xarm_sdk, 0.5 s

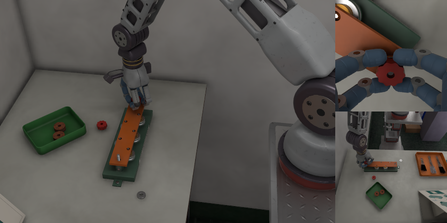R 714 -287 63, -1 1 -100, 58 -81 -1, 6, tips 19 -12 129, 18 10 129, -18 9 129, -18 -9 129. Base. Camera 441 735 972, 13 -73 -67, -99 -16 -2
arm.set_servo_cartesian([713.5, -286.7, 63.1, -179.5, 0.0, 35.8])
arm.set_gripper_position(40)
arm.move_thumb(18.7, -11.7, 129.3)
arm.move_index(18.4, 10.3, 129.4)
arm.move_middle(-18.4, 8.7, 129.1)
arm.move_ring(-18.4, -8.9, 129.4)
base.move(0.0, 0.0, 0.0)

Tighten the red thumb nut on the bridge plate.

arm.set_servo_cartesian([714.0, -285.4, 64.0, -179.3, 0.4, 2.9])
arm.set_gripper_position(0)
arm.move_thumb(18.5, -7.9, 126.4)
arm.move_index(18.4, 1.2, 124.3)
arm.move_middle(-18.4, 1.4, 124.8)
arm.move_ring(-18.4, -0.7, 124.6)
base.move(0.1, 0.0, 0.0)
